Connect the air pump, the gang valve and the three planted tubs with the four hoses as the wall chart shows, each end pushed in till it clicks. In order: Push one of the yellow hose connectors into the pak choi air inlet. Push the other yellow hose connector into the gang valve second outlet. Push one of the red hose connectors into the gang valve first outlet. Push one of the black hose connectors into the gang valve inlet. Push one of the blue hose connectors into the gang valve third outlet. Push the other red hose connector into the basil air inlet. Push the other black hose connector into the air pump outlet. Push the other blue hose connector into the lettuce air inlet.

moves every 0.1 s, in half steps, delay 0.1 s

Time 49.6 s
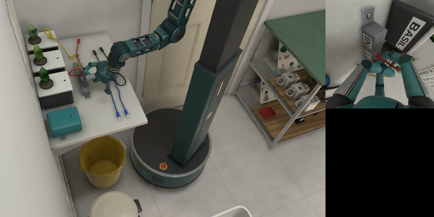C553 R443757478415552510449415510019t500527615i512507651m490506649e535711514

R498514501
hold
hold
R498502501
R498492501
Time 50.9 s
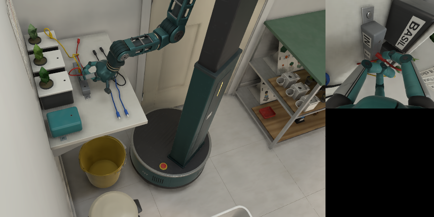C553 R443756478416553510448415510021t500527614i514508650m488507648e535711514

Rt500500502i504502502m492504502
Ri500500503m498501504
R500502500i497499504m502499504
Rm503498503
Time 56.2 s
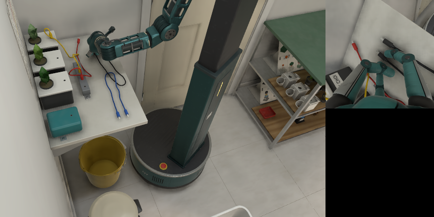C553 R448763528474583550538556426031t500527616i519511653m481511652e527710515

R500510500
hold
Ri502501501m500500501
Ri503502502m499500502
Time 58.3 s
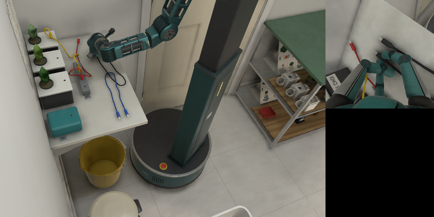C553 R448764528474583550537556426018t500527615i513507652m491505649e527710515

hold
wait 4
R500496500
R499490498
R503480497496500506500
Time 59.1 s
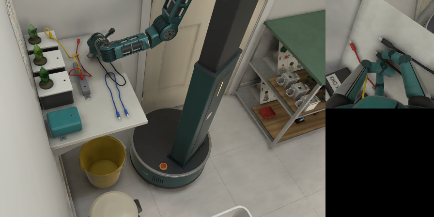C553 R448764528474583550538556426018t500527616i513507652m491505649e527710515

R509474497488502513500
R518474496479506525500
R524478496472510534500
R529480492464512536500
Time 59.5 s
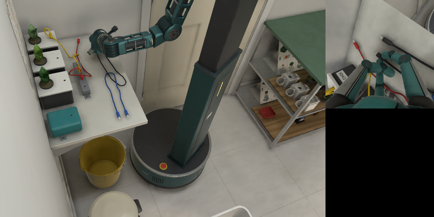C553 R450759527467584543530552420018t500527615i513507652m491505649e533711517

R532482488460512538500
R533482486460514538500
R534482483458516536500
R538482482455516535500
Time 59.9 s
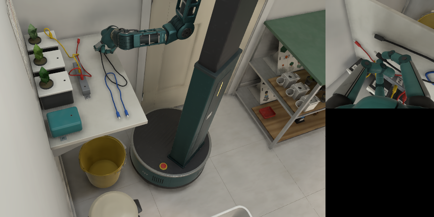C553 R456755524446581523510533406018t500527615i513507652m491505649e548713525

R539484479455516533500
R540484475453516530500
R543486472452518526500
R543488467451518522500
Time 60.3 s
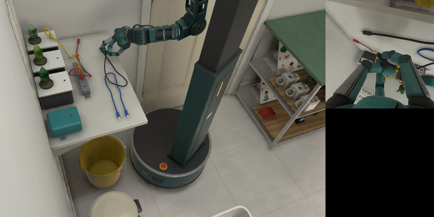C553 R464751519428570504493499400018t500527616i513507652m491505649e561712532

R544490463448518521500
R544490456447518517500
R542492453445518513500
R540494447444518510500
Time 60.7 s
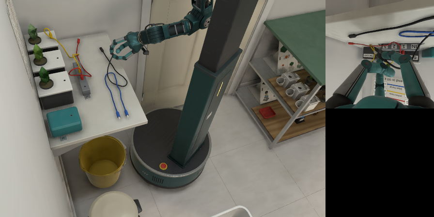C553 R474748511418556490483459410018t500527615i513507652m491505649e569709542

R538496440444520505500
R531498433445522501500
R522500430446522498500
R512502428449526495500
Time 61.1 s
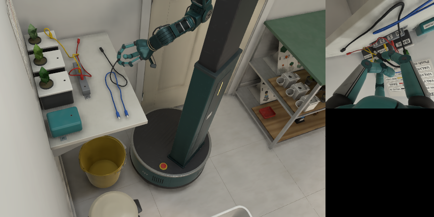C553 R482747498413546483473426438018t500527616i513507652m491505649e567708549

R504504424452530492500
R492504424456536490500
R480504428460538489500
R465506434466538489500
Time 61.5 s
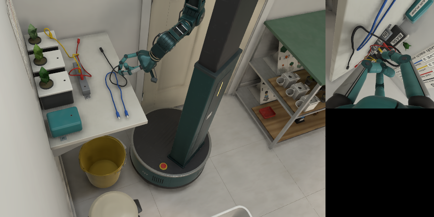C553 R483747482411545487459412477018t500527615i513507652m491505649e559711543

R447508441473538489500
R425508451482536492500
R409508461494530494500
R406506476500524494500
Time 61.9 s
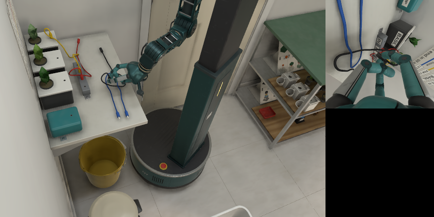C553 R472749469413550504450414508018t500527615i513507652m491505649e548713524

R410504492502520495500
R429502502505516496500
R448500504505512496500
R467500503
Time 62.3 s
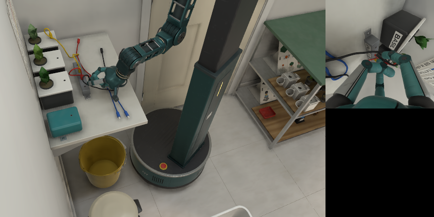C553 R453751466417553518449415515018t500527616i513507652m491505649e535710509

R482500502502504499500
R492500501500502500500
R498498501
hold
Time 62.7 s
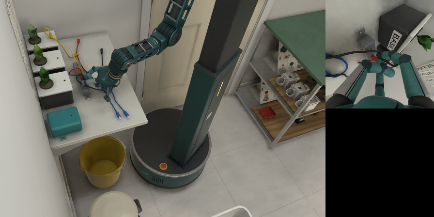C553 R448751467419554522449416516018t500527615i513507652m491505649e531709505

hold
hold
R502502499492506503500
R502502499484514508500
